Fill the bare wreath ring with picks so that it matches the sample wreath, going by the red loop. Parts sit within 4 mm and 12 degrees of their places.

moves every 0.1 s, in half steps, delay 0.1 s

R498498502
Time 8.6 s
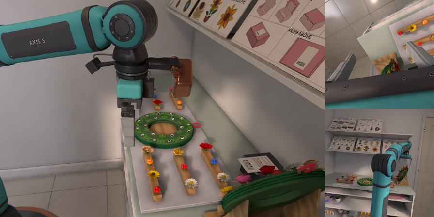C528 R488584380500600500501500600110

B500503500
B500512500
B500524500
B500536500
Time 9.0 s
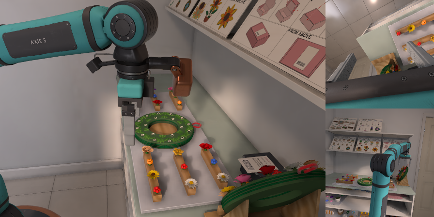C528 R488584383500600500501500600110

B500546501
B500555501
B500561501
B500564500
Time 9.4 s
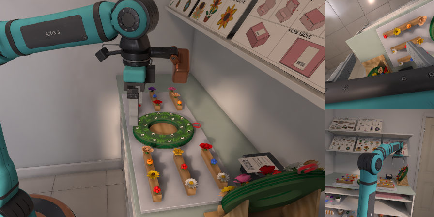C528 R488584404500600500500500600110

B500566500
B500565501
B500562501
B500556501
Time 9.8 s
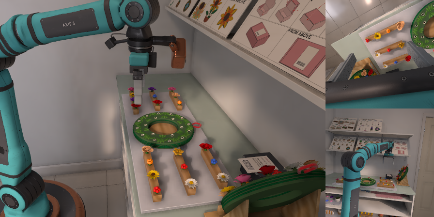C528 R488584432500600500500500600110

B500548500
B500538500
B500528500
B500516501
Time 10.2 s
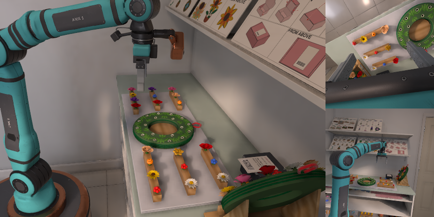C528 R488584452500600500500500600110

hold
hold
hold
hold
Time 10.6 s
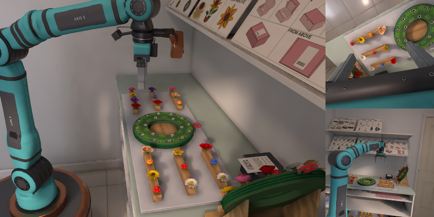C528 R488584454500600500500500600110

hold
E494499
E475494
E444486
E410478
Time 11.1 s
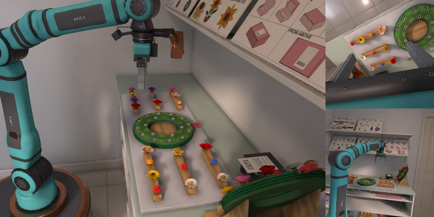C528 R488584454500600500500500600110

E381471
E363466
E357465
E363466
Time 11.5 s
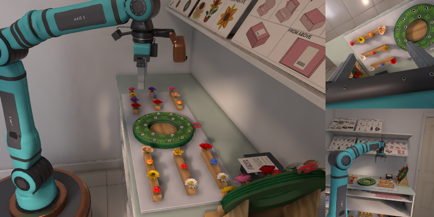C528 R488584454500600500500500600110

E382471
E413478
E449487
hold
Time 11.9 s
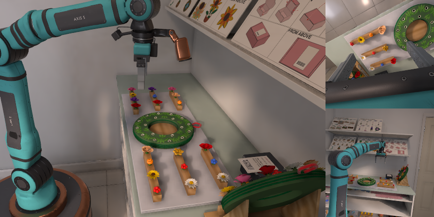C528 R488584454500600500500500600110

hold
hold
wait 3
E502504
E517522
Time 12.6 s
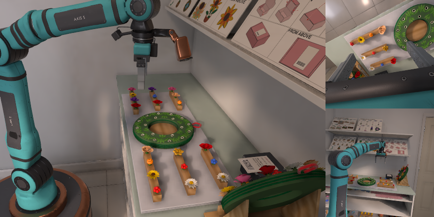C528 R488584454500600500500500600110

E541551
E565582
E579599
E576595
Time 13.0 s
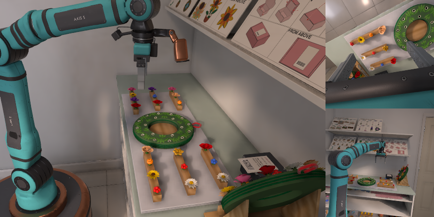C528 R488584454500600500500500600110

E556570
hold
hold
hold
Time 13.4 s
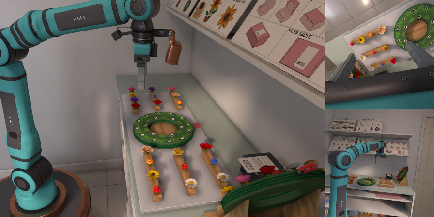C528 R488584454500600500500500600110

hold
hold
hold
R498502500500500500460
R498518500500500500460
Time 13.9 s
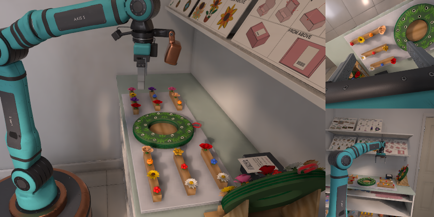C528 R488584454500600500500500600110

R498538496500500500460
R502562488500500500460
R506576474500500500475
R516576446
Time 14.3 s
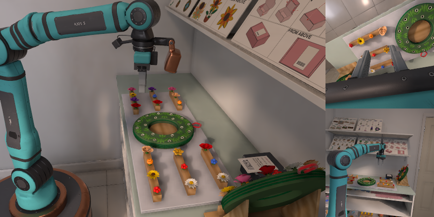C528 R489592453500600500500500600037

R524566420
R530542394
R534518380
R536502374498500498500
